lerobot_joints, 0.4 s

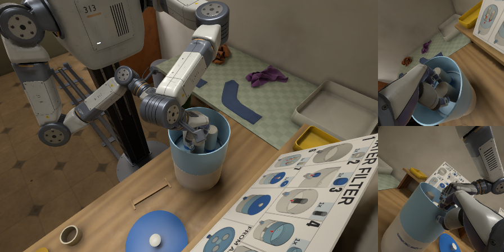R joints 9 18 -66 130 -44 -77 56, 408 20 267, 56 10 -82, 81 15 57, 0, tips 15 38 124, 24 54 125, 7 53 125, -10 43 56, -22 42 51. L joints 86 -3 -102 69 79 -112 165, 541 3 275, 5 0 -100, 6 -100 0, 26, tips 14 -18 124, 15 -73 125, 6 -45 63, -10 -43 56, -22 -42 51. Torso joints 865. Base. Camera 803 -268 781, -49 44 -75, 68 73 -2
{"right_j1.pos": 9.2, "right_j2.pos": 17.8, "right_j3.pos": -65.8, "right_j4.pos": 130.4, "right_j5.pos": -43.7, "right_j6.pos": -76.6, "right_j7.pos": 55.5, "right_grip.pos": 0, "right_thumb_x.pos": 15.3, "right_thumb_y.pos": 38.4, "right_thumb_z.pos": 123.7, "right_index_x.pos": 24.2, "right_index_y.pos": 53.9, "right_index_z.pos": 125.3, "right_middle_x.pos": 6.7, "right_middle_y.pos": 53.3, "right_middle_z.pos": 125.1, "right_ring_x.pos": -10.1, "right_ring_y.pos": 43.0, "right_ring_z.pos": 55.9, "right_little_x.pos": -21.8, "right_little_y.pos": 42.1, "right_little_z.pos": 50.8, "left_j1.pos": 86.3, "left_j2.pos": -2.8, "left_j3.pos": -102.4, "left_j4.pos": 69.0, "left_j5.pos": 79.2, "left_j6.pos": -112.4, "left_j7.pos": 165.1, "left_grip.pos": 27, "left_thumb_x.pos": 14.5, "left_thumb_y.pos": -18.2, "left_thumb_z.pos": 124.5, "left_index_x.pos": 14.6, "left_index_y.pos": -72.8, "left_index_z.pos": 125.3, "left_middle_x.pos": 6.4, "left_middle_y.pos": -45.3, "left_middle_z.pos": 63.0, "left_ring_x.pos": -10.2, "left_ring_y.pos": -43.1, "left_ring_z.pos": 55.8, "left_little_x.pos": -22.0, "left_little_y.pos": -41.5, "left_little_z.pos": 50.8, "t1.pos": 864.7, "forward.pos": 0.0, "left.pos": 0.0, "turn_left.pos": 0.0}

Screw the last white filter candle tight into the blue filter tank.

{"right_j1.pos": 9.1, "right_j2.pos": 17.9, "right_j3.pos": -66.0, "right_j4.pos": 130.2, "right_j5.pos": -44.2, "right_j6.pos": -76.3, "right_j7.pos": 55.9, "right_grip.pos": 0, "right_thumb_x.pos": 16.5, "right_thumb_y.pos": 56.3, "right_thumb_z.pos": 116.7, "right_index_x.pos": 22.2, "right_index_y.pos": 45.8, "right_index_z.pos": 122.2, "right_middle_x.pos": 5.5, "right_middle_y.pos": 43.6, "right_middle_z.pos": 119.9, "right_ring_x.pos": -10.2, "right_ring_y.pos": 43.3, "right_ring_z.pos": 55.7, "right_little_x.pos": -21.3, "right_little_y.pos": 41.7, "right_little_z.pos": 51.1, "left_j1.pos": 83.2, "left_j2.pos": -2.6, "left_j3.pos": -99.8, "left_j4.pos": 68.5, "left_j5.pos": 75.2, "left_j6.pos": -113.8, "left_j7.pos": 164.7, "left_grip.pos": 11, "left_thumb_x.pos": 15.5, "left_thumb_y.pos": -36.0, "left_thumb_z.pos": 121.3, "left_index_x.pos": 16.7, "left_index_y.pos": -56.9, "left_index_z.pos": 121.6, "left_middle_x.pos": 6.4, "left_middle_y.pos": -45.4, "left_middle_z.pos": 63.2, "left_ring_x.pos": -10.3, "left_ring_y.pos": -43.3, "left_ring_z.pos": 55.5, "left_little_x.pos": -21.7, "left_little_y.pos": -41.5, "left_little_z.pos": 50.9, "t1.pos": 865.8, "forward.pos": 0.1, "left.pos": 0.0, "turn_left.pos": 0.0}
